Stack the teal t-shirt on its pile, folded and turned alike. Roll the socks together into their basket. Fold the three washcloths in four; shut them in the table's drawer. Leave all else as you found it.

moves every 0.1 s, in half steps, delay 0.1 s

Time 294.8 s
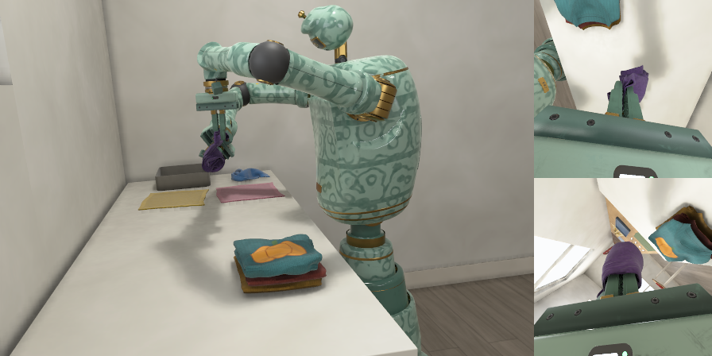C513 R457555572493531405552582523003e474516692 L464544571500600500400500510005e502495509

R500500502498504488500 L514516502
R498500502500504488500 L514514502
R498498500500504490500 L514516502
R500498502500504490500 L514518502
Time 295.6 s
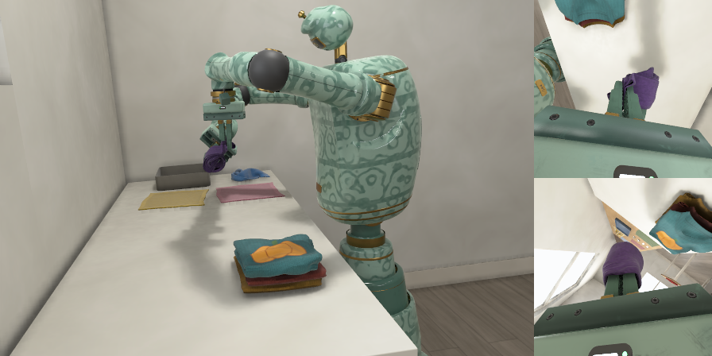C513 R458556572493531405564574520003e474516692 L468551572499600500400499509005e502499507

R496498501498502498500
hold
hold
hold
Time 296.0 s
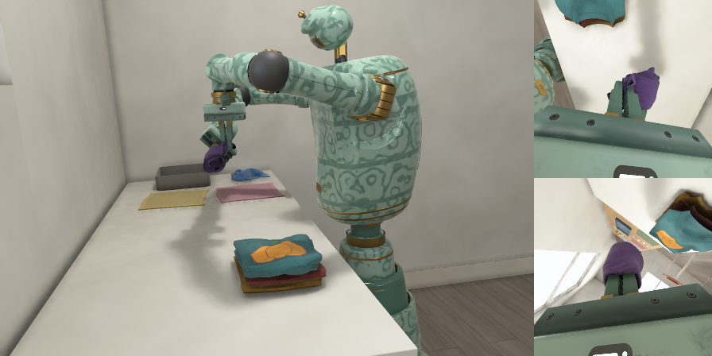C513 R458556572493531405565574519003e474517692 L468551572499600500400499509005e501499507

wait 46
L512502500499500496511
L518500499499500496524
L518492499
L512480500500500500504
L508468499
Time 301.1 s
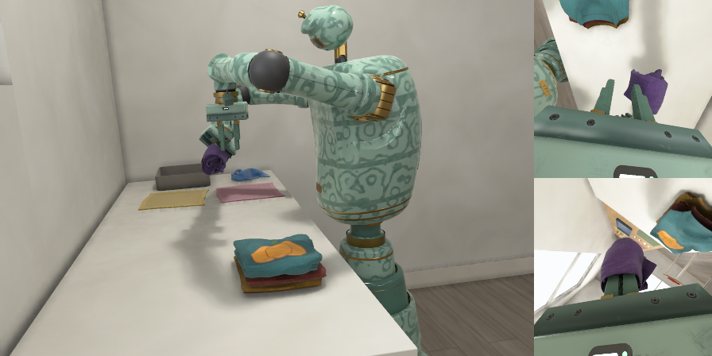C513 R457556573492531405565573519003e474517692 L471551572500600499400500509029e502499507

L504460501502500500509
L500470500506500499500
L496486499512500498509
L489498494517500497500
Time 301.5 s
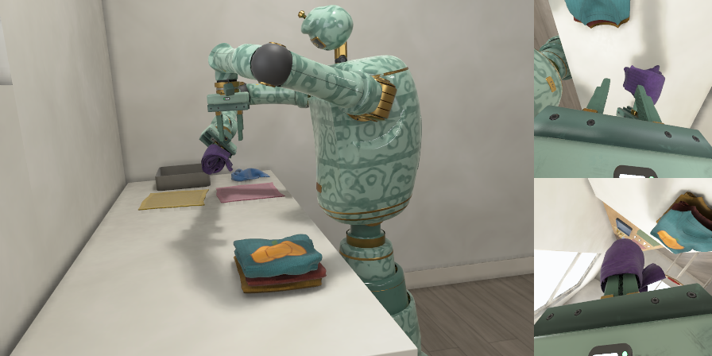C513 R457556573492531405565574518003e474517692 L471544572500600501400500509042e503496506

L481500491521500497510
L474500488520500499500
L468500485520500499510
L460500481521500497500
